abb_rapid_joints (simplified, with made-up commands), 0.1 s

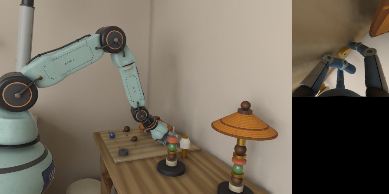R joints -21 48 106 17 -28 -11, 601 215 833, 71 16 -69, 67 15 73, 50, tips 0 28 102, 31 18 149, -31 18 150. Torso joints 286. Base. Camera 256 -797 1265, 19 96 -19, 98 -19 3
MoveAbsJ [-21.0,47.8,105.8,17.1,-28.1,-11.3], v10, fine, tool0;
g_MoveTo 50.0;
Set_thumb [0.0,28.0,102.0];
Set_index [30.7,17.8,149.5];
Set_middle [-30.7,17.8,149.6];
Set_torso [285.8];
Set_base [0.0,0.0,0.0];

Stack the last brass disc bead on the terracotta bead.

g_MoveTo 42.0;
Set_thumb [0.0,27.9,102.1];
Set_index [24.2,14.3,150.9];
Set_middle [-24.3,14.3,151.0];
Set_base [0.0,-0.2,0.0];
